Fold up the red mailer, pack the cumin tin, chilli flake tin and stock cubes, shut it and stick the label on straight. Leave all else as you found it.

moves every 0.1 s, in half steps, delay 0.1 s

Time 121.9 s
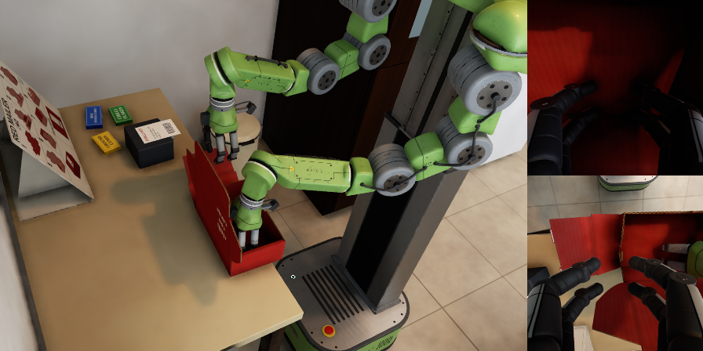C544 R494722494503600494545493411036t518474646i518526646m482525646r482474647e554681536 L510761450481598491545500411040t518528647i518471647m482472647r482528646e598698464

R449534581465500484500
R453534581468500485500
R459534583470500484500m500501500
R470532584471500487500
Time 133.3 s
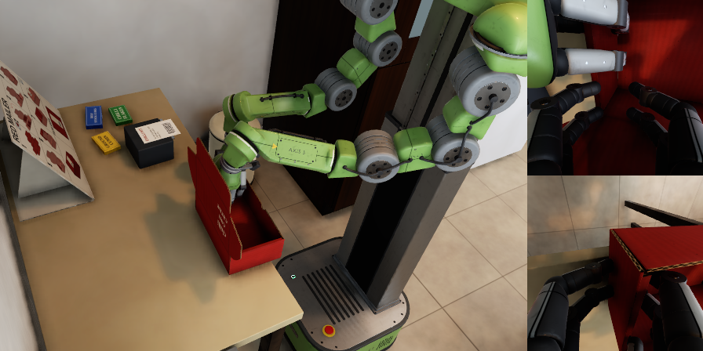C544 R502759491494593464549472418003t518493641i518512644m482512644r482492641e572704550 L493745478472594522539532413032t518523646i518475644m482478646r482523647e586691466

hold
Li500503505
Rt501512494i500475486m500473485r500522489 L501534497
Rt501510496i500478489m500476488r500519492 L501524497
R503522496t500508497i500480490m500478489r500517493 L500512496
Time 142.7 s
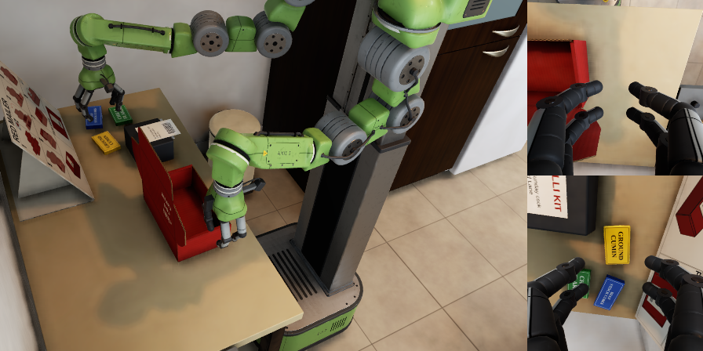C544 R406734541500600500424500435070t519457646i518543647m482543646r482457647e481674558 L501723428498600503550504414030t518523646i518477647m482478646r482523647e563681469

hold
hold
R504502500
R501536497
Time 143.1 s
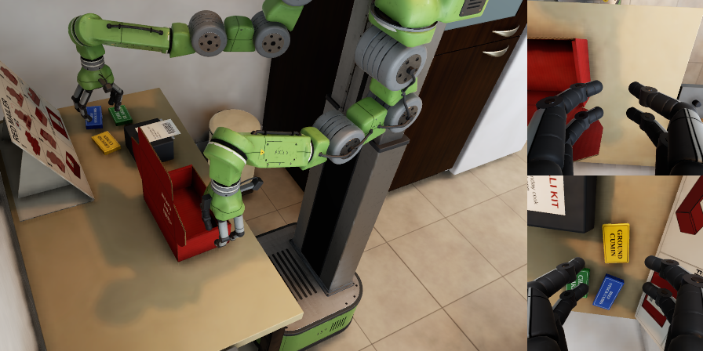C544 R405734542500600500424500435070t519457646i518543647m482543646r482457647e481674558 L501722428498600503550503414030t518523646i518477647m482478646r482523647e563681469

R496570497500498500500
R496586497500496500500
R499586498
R501570497
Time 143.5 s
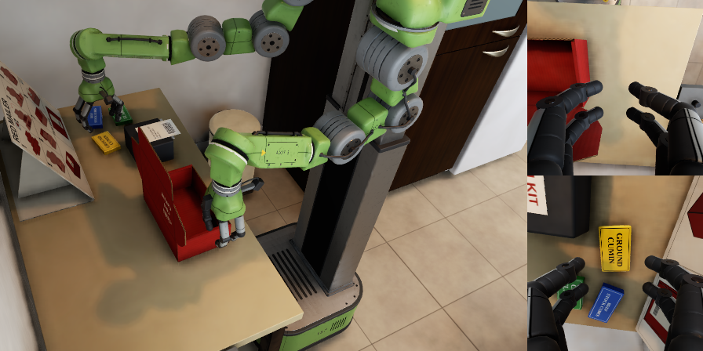C544 R405746541501600500425501434071t519457646i518543647m482543646r482457647e480678557 L501723428498600503550503414030t518523646i518477647m482478646r482523647e563681469

R504552498
R504538500
R504528500
R503514501
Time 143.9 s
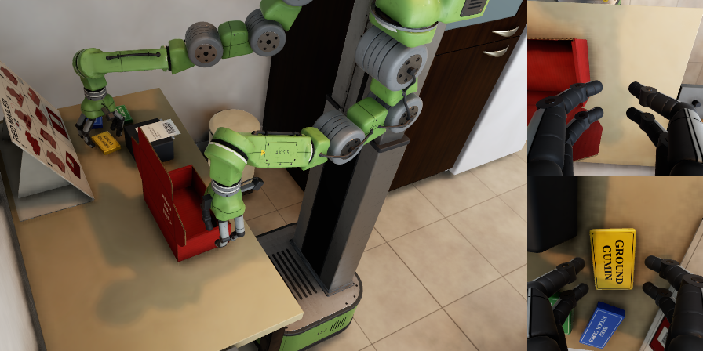C544 R405759541501600500425501434071t519457646i518543647m482543646r482457647e479682557 L501722428498600503550503414030t518523646i518477647m482478646r482523647e563681469

hold
hold
hold
hold
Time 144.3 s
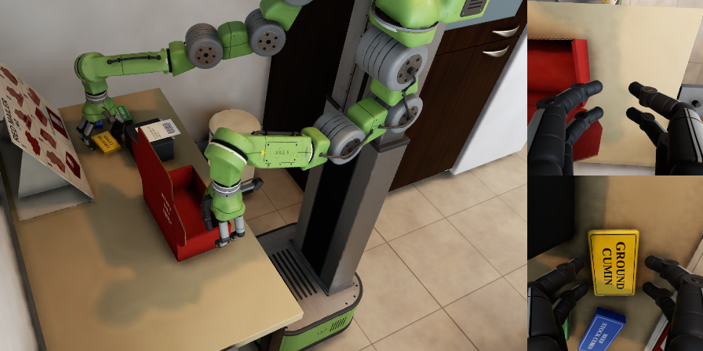C544 R405761541500600500425500434071t519457646i518543647m482543646r482457647e479683557 L501722428498600503550503414030t518523646i518477647m482478646r482523647e563681469

Rt500503500i500497500m500497500r500503500
Rt500505500i500495500m500495500r500505500
Rt500505500m500495500
Rt500505500i500495500m500495500r500505500
Rt500505500i500495500m500495500r500505500
Rt500505500i500495500m500495500r500505500
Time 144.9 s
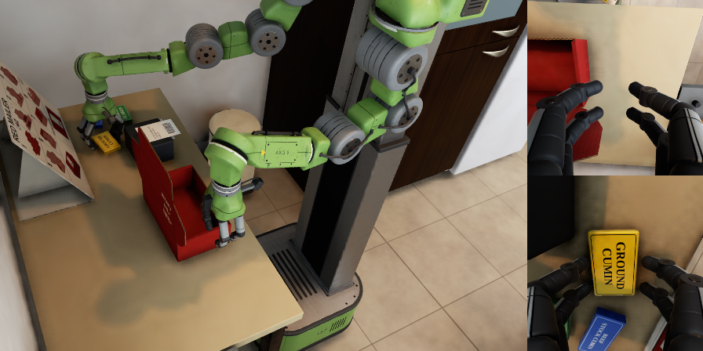C544 R405761541500600500425500434060t519462646i518539647m482538646r482461647e479683557 L501722428498600503550503414030t518523646i518477647m482478646r482523647e563681469

Rt500505500i500495500m500495500r500505500
Rt500505500i500495500m500495500r500505500
Rt500501500i500498500m500499500r500502500
Rt500506499i500490498m500491499r500509498
Rt500511497i500482496m500483496r500517496
Rt500515496i500478494m500479495r500521494
Ri500479495
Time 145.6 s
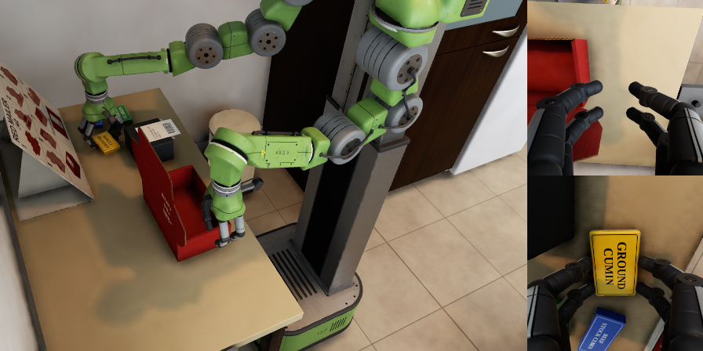C544 R405761541500600500425500434050t519467646i518533646m482533646r482467646e479683557 L501722428498600503550503414030t518523646i518477647m482478646r482523647e563681469

Rr500520495
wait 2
R502486499
R502468499500498500500
R505430497500496500500
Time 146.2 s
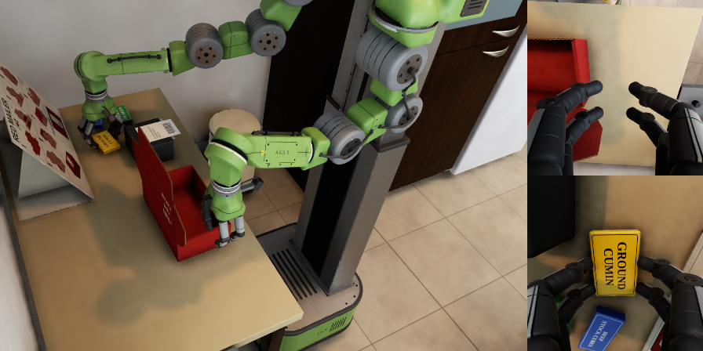C544 R404759541500600500425500434050t519468646i518533646m482533646r482467646e479683557 L501722428498600503550503414030t518523646i518477647m482478646r482523647e563681469

R513396491500492500500
R533386477500476500500
R559402462500456500500
R585438451501440497500
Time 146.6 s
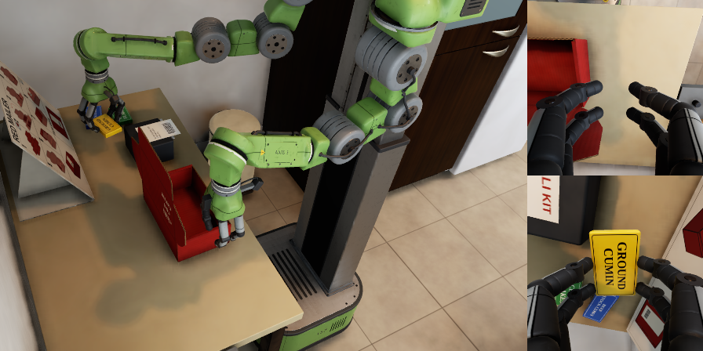C544 R409739537499600500434499425050t519468646i518533646m482533646r482467646e484678557 L501722428499600503550503414030t518523646i518477647m482478646r482523647e563681469

R604470444501428497500
R613490444501422497500e578526495
R615496445501422497500e577526497
R616498442500422496500e572520500
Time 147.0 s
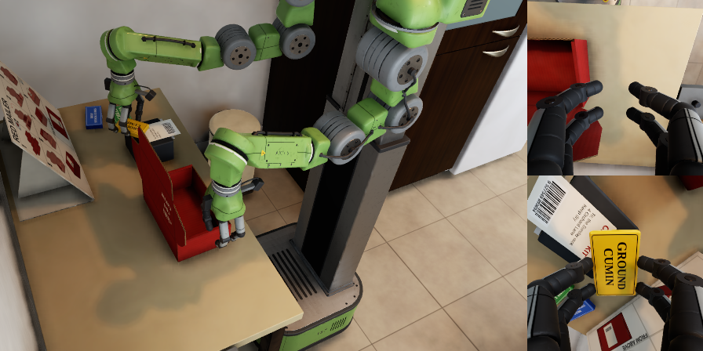C544 R431733526498600500481500402050t519468646i518533646m482533646r482467646e500680555 L501723428499600503550503414030t518523646i518477647m482478646r482523647e563681469

R613498439500424496500e564514499
R602502427501438497500e547510492
R590504411501452497500e530504483
R574508396501466497500e509498469
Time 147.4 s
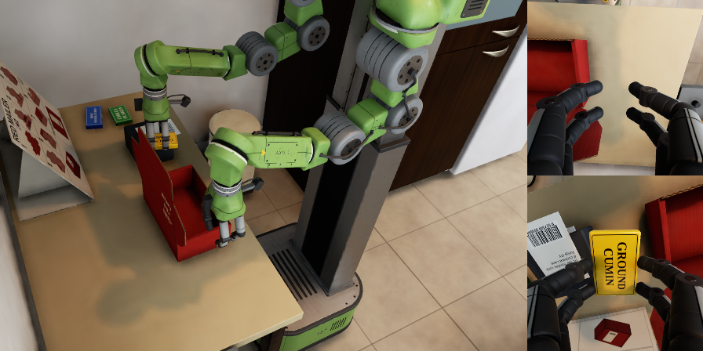C544 R453733511499600500530501405050t519468646i518533646m482533646r482467646e515684556 L501722428498600503550503414030t518523646i518477647m482478646r482523647e563681469

R562510387499478498500e496498455 Le499498498
R558510384498484496500e491498446 Le500496500
R558508384499486498500
R557508385497486499500
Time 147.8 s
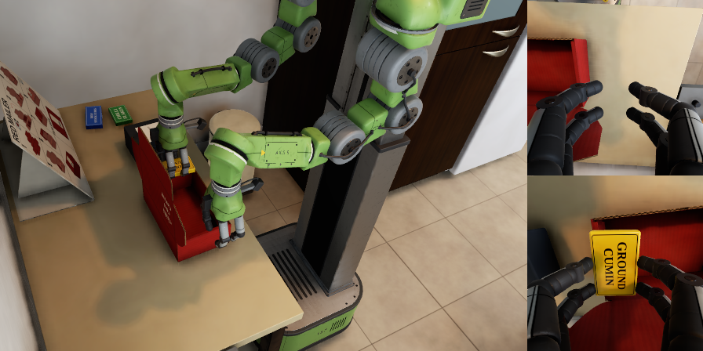C544 R466735487500600501545501411050t519468646i518533646m482533646r482467646e515684547 L501723428498600503550503414030t518523646i518477647m482478646r482523647e563680469

R554506393497488499500
R536502433497492499500
R515500477
hold
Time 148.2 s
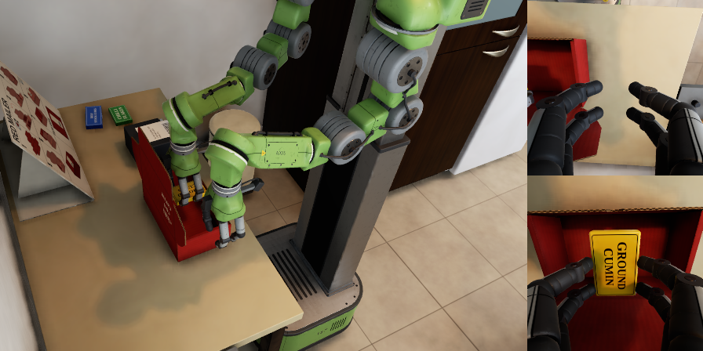C544 R475736469500600501551501414050t519468646i518533646m482533646r482467646e514682535 L501723427498600503550503414030t518523646i518477647m482478646r482523647e563680469

hold
hold
hold
R500500500
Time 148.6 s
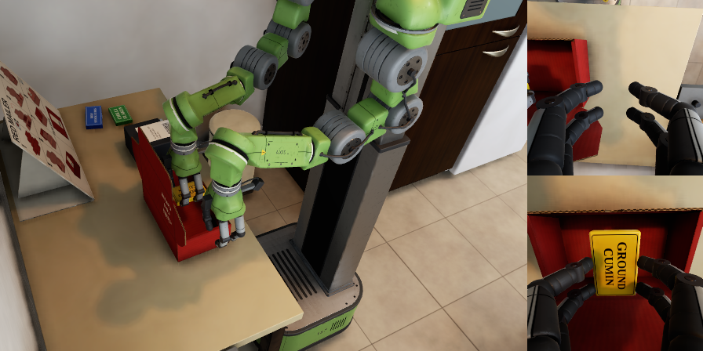C544 R475736469500600500551500414050t519468646i518533646m482533646r482467646e514682535 L501722428498600503550503414030t518523646i518477647m482478646r482523647e563680469

R498500501
R499498503
hold
hold
R489522496e492498493
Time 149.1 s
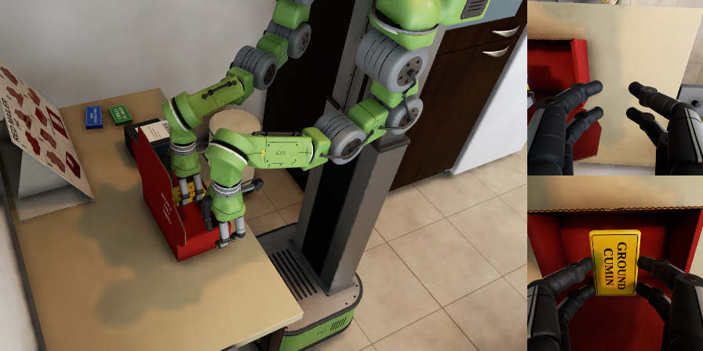C544 R475736469500600500551500414050t519468646i518533646m482533646r482467646e514682535 L501723428498600503550503414030t518523646i518477647m482478646r482523647e563680469

R479548493
R482562495
R493566499
R499568503
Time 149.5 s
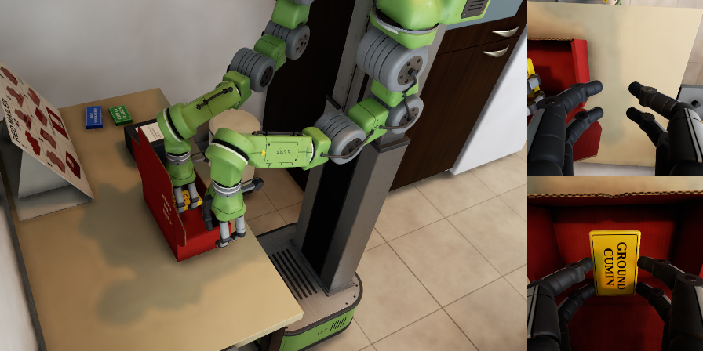C544 R471745468501600500551500414050t519468646i518533646m482533646r482467646e512684533 L501723428498600503550503414030t518523646i518477647m482478646r482523647e563680469

R502564504
R504552503
R502534504
R502516504
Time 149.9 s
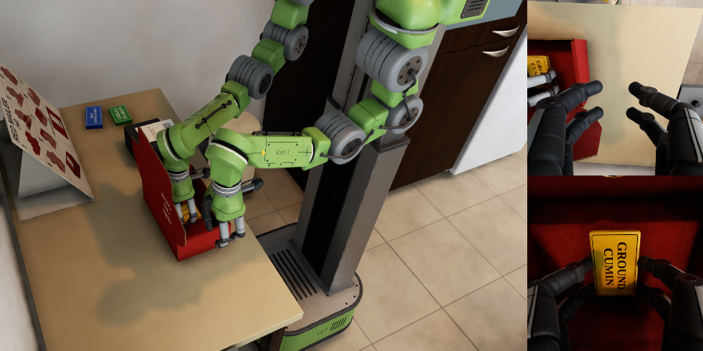C544 R471758467501600500551500414050t519468646i518533646m482533646r482467646e512689533 L501722428498600503550503414030t518523646i518477647m482478646r482523647e563680469

R501504502
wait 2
Rt500510498i500484497m500484497r500515498
Rt500503499i500495499m500495499r500505499
Rt500499500i500501500m500501500r500499500
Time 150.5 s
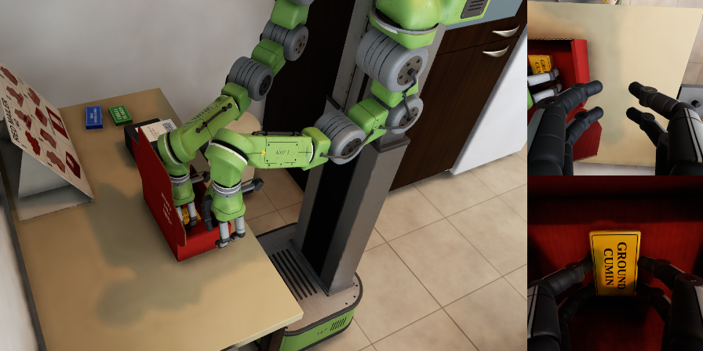C544 R471760468500600500551500414050t519468646i518533646m482533646r482467646e512690533 L501723428498600503550503414030t518523646i518477647m482478646r482523647e563680469

Rt500499500i500501500m500501500
Rt500499500i500502500m500502500r500499500
Rt500498500i500502500m500502500r500498500
Rt500494500i500506500m500506500r500494500
Rt500489500i500510500m500511500r500489500
Rt500485500i500515500m500515500r500485500
